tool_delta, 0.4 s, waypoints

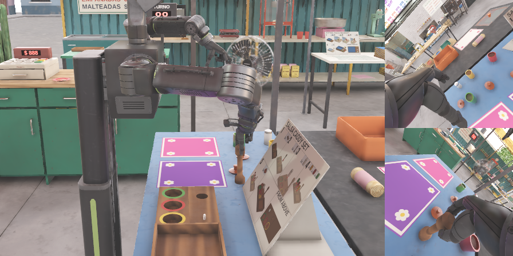R 175 540 1425, 0 100 0, -3 0 100, 30, tips 13 18 104, 20 61 105, 5 60 105, -8 34 54, -18 33 49. L 107 299 1770, 0 100 0, -100 0 0, 81, tips 13 11 103, 20 -89 104, 5 -89 105, -9 -34 56, -18 -32 50. Base. Camera 670, 0 31 95, 100 0 0

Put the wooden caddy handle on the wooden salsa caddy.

R500500485500500501485t501519495i499488498m500490497r500500497l501500497 L500500501t500500500i500500500m500500500r500500500l500500500
